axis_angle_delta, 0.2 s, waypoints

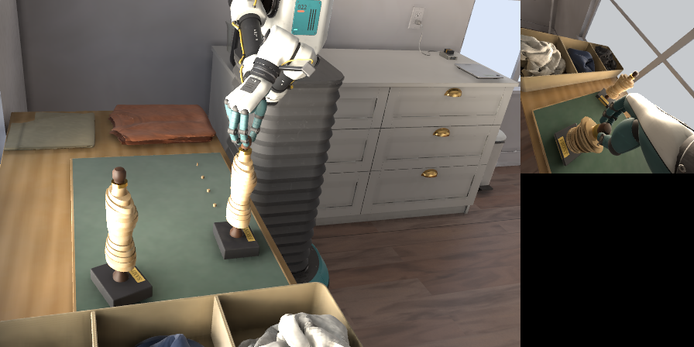R 590 -332 308, 1 2 -100, 55 -84 -1, 17, tips 16 30 124, 24 60 125, 7 63 125, -10 43 56, -22 42 51. Base. Camera 1642 -699 822, -82 32 -47, 30 95 11

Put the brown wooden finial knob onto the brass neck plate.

position: -0.1 0.0 0.1; rotation: -0.03 0.00 -1.00 21.5; gripper: 0.2; thumb: 0.0 2.4 -0.8; index: -0.2 -1.0 -0.3; middle: -0.1 -1.4 -0.6; ring: 0.0 0.0 0.0; little: 0.1 -0.1 0.1
base: -0.1 0.1 0.0
